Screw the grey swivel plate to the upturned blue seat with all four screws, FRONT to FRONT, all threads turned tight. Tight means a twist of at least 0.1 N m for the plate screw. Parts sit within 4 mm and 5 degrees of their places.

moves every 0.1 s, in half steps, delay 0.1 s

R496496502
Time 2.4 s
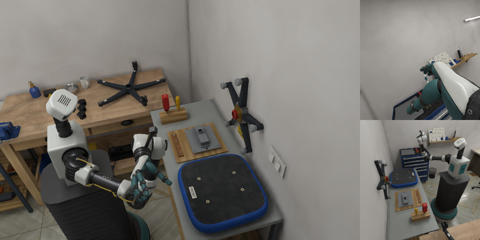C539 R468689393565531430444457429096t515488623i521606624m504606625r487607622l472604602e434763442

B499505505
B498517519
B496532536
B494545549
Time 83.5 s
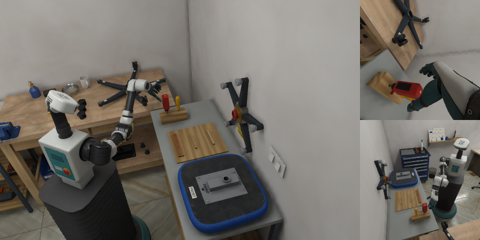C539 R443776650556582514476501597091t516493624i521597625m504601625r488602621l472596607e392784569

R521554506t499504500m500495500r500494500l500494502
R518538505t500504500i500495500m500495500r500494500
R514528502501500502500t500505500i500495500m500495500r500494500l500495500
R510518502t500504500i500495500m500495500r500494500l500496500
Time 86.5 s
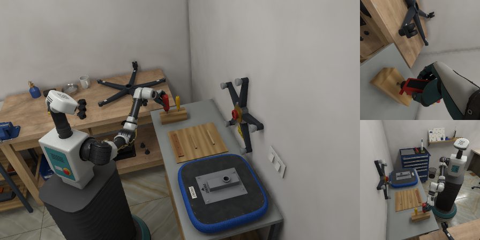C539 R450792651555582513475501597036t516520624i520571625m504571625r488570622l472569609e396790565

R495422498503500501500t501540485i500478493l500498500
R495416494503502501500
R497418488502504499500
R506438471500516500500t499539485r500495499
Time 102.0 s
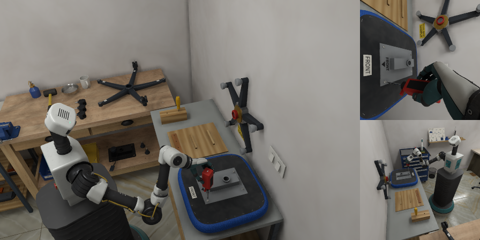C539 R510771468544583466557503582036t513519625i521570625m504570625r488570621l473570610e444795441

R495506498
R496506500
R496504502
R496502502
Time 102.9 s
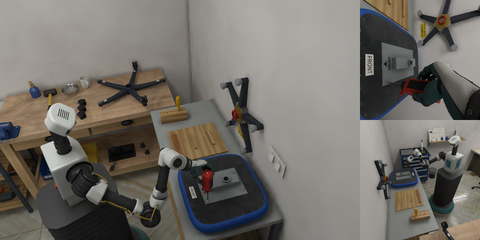C539 R510774468544583466557503582036t513519625i521570625m504570625r488570621l473570610e443797439

R497510504498502501500
R499512503
hold
hold
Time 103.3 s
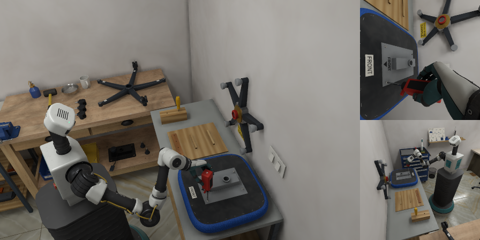C539 R510774468545582465558503581036t512519624i520569625m504570625r487570621l473571610e442798440

hold
hold
hold
hold
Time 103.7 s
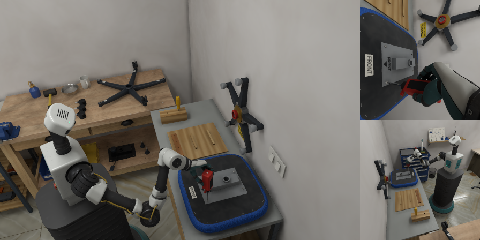C539 R510774468545582465558503581036t512519624i520569625m504570625r487570621l473571610e442798439

R500510500
R500510500499502503500
hold
R498510501
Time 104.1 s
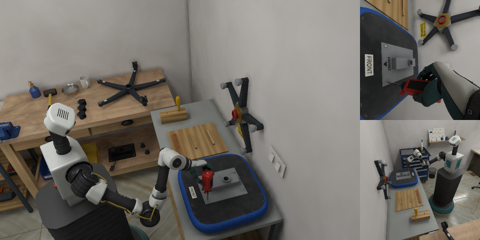C539 R510774468545582465558503581036t512519624i520569625m504570625r487570621l473571610e442798440

hold
hold
hold
R499510498
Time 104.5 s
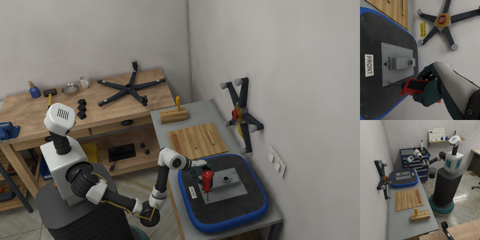C539 R510775468545582465558503581036t512519624i520569625m504570625r487570621l473571610e442798440

hold
R498510501499502503500
R498510501
hold
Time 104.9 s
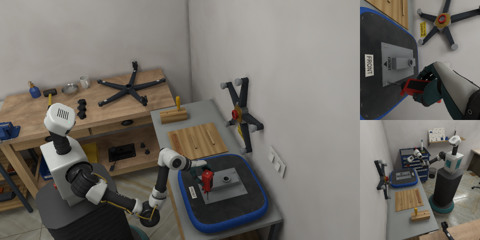C539 R510775468545582465559503581036t512519624i520569625m504570625r487570621l473571610e442798440

R500510500
hold
hold
R498510501
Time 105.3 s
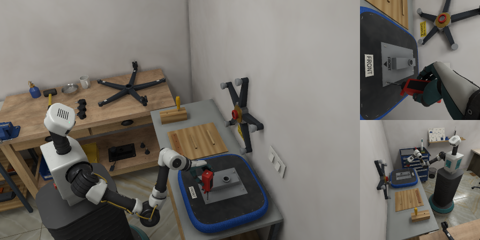C539 R510775468545582464559503581036t512519624i520569625m504570625r487570621l473571610e442799440

R498512501
hold
R499510498499502503500
hold
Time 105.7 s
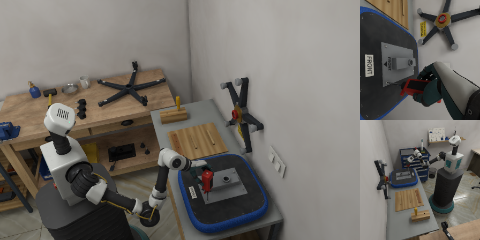C539 R510775468545582464559503581036t512519624i520569625m504570625r487570621l473571610e441799440

R500510500
R498510501
R498512501
hold
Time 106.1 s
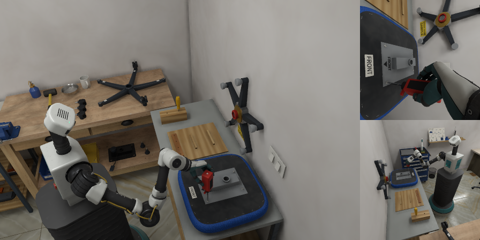C539 R510775468544582464560503580036t512519624i520569625m504570625r487570621l473571610e441799440

hold
hold
R500508500499502503500
R500510500
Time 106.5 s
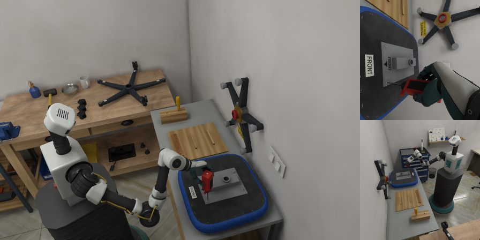C539 R510776468544582464560503580036t511519624i520569625m504570625r487570621l473571610e441799440

hold
hold
Rl500498499
Rl500497499
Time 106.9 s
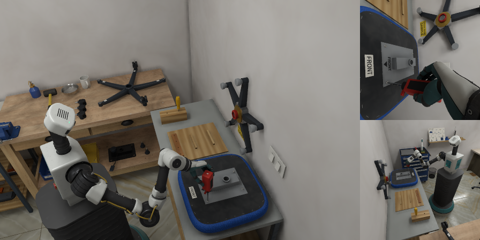C539 R510776468545582464560502580036t510519624i521569625m504570625r488571621l473572610e441799440

R497512499t507541486l500496499
R498496501500500500500i500485496m500491498l500494499
Rt510542486i500487496m500492498l500493499
Rt510542486i499488497l501492499
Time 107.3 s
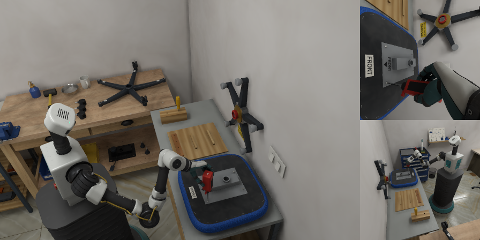C539 R510776468546582466558502581036t508517625i521566624m504569624r488571621l473571609e441799439

hold
hold
R496490497500488500500
R491486495499472498500
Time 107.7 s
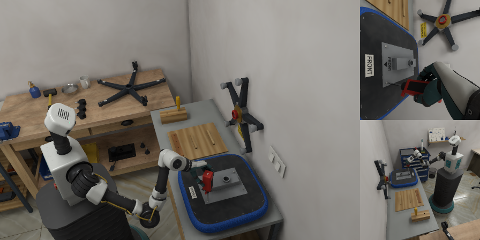C539 R510776468546582466557502582036t508517625i520566624m504569624r488570621l473570609e441799439

R490486494499466498500
R488484495501468497500
R494482501502480499500l499502501
R495482504502492499500t502540486i500484496l499505501
